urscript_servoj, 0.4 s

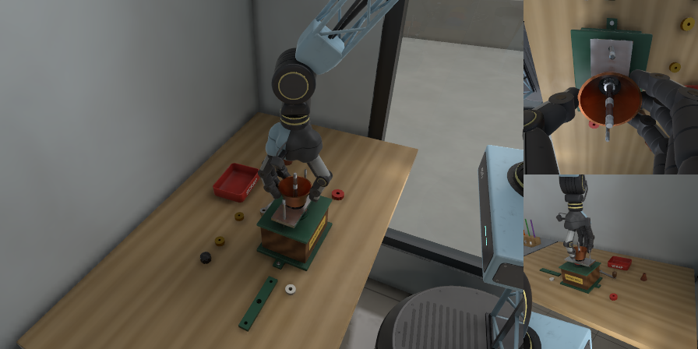R joints -14 19 -1 122 0 39 21, 574 126 177, 1 0 -100, 99 -13 1, 71, tips 0 -49 176, 30 32 178, 0 45 178, -30 31 178. Torso joints 481. Camera 366 763 767, 32 -70 -63, -93 -37 -6
servoj([-0.2525, 0.3241, -0.0115, 2.1234, -0.0017, 0.6883, 0.3711])
rq_move(137)
set_thumb([0.000, -0.049, 0.176])
set_index([0.030, 0.032, 0.178])
set_middle([0.000, 0.045, 0.178])
set_ring([-0.030, 0.031, 0.178])
set_torso([0.481])

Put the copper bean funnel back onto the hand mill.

servoj([-0.2723, 0.3344, -0.0216, 2.1329, -0.0274, 0.6671, 0.4014])
rq_move(139)
set_thumb([0.000, -0.048, 0.176])
set_index([0.030, 0.030, 0.178])
set_ring([-0.030, 0.030, 0.178])
